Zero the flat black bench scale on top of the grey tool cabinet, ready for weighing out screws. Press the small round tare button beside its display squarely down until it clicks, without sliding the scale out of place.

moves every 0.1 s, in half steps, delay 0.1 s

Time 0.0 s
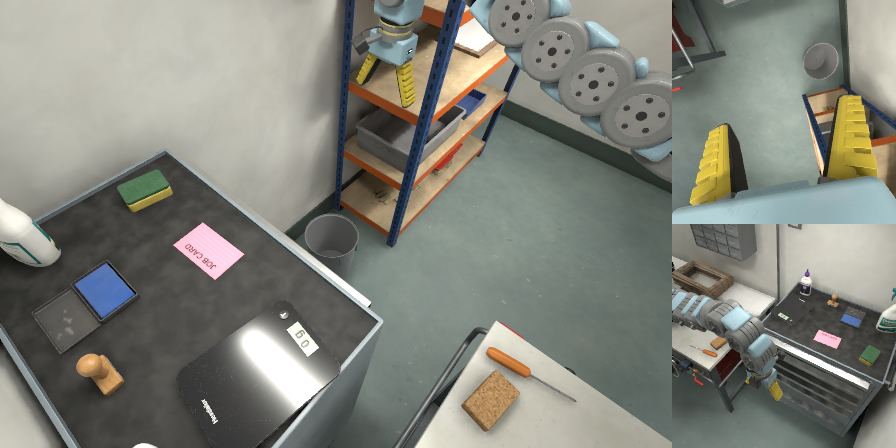C552 R530619430500600500425500566092e568559389

hold
B500495506
B500483521
B500468538
B499460547
B497462545
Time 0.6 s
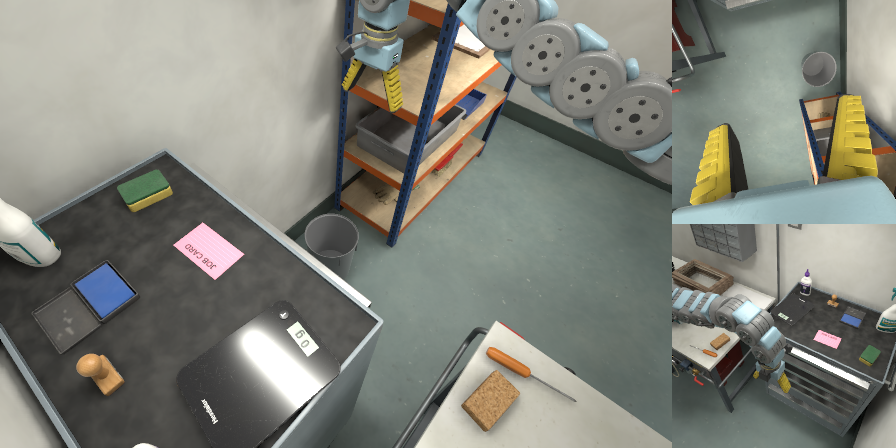C552 R517619422500600500418500558092e560560385

B497474532
B499490514
hold
hold
hold
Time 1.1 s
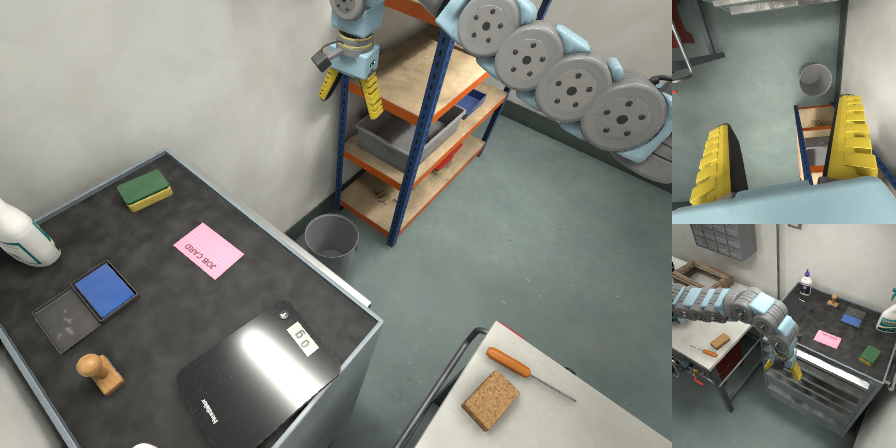C552 R510620417500600500415500553092e555560382

hold
hold
R498500496500500500460
R493500472500500500460
R486502441499500501460
R479504416499500501460
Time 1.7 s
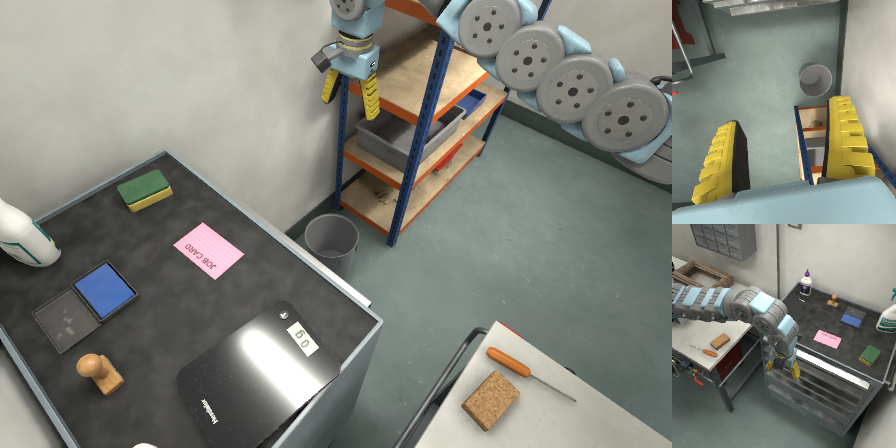C552 R509619413500600500415500553063e555560378

R475506403499500501460
R474508398497500500465
R476510396497500500500
R474510395
R474510395499500501500
